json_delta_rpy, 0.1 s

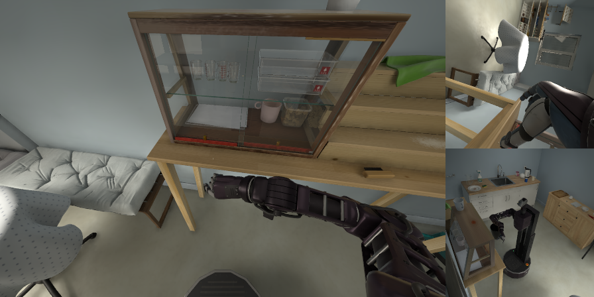R 390 9 1040, 78 25 -57, -31 95 0, 49, tips 12 -3 105, 13 81 105, 5 36 62, -8 34 56, -18 32 50. Base. Head 0 45. Camera 132 -2 1447, 71 0 -71, 0 -100 0

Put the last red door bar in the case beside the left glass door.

{"done": true}
